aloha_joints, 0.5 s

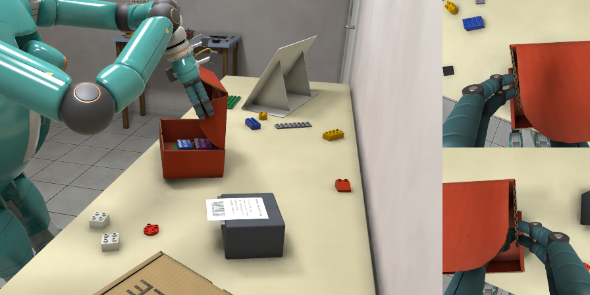R joints 68 35 -37 102 48 -105 145, 541 -106 181, 38 2 -92, 6 -100 0, 0, tips 0 -6 144, 12 8 146, -12 8 146. L joints 79 47 -56 103 -118 91 -24, 540 109 181, 38 -2 -92, -5 -100 1, 0, tips 0 8 144, 12 -8 146, -12 -5 146. Torso joints 472. Base. Camera 463 -1050 498, 11 91 -40, 99 -12 1
[1.387, 0.817, -0.983, 1.803, -2.063, 1.580, -0.426, 0.00, 0.000, 0.008, 0.144, 0.012, -0.008, 0.146, -0.012, -0.005, 0.146, 1.178, 0.613, -0.645, 1.789, 0.834, -1.830, 2.528, 0.00, 0.000, -0.006, 0.144, 0.012, 0.008, 0.146, -0.012, 0.008, 0.146, 0.472, 0.000, 0.000, 0.000]

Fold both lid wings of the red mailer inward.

[1.262, 0.832, -1.153, 2.145, -2.613, 1.587, -0.029, 0.00, 0.000, -0.013, 0.132, 0.012, 0.014, 0.134, -0.012, 0.014, 0.137, 0.994, 0.658, -0.835, 2.136, 0.345, -1.734, 2.813, 0.00, 0.000, 0.016, 0.132, 0.012, -0.010, 0.137, -0.012, -0.012, 0.136, 0.472, 0.000, 0.000, 0.000]
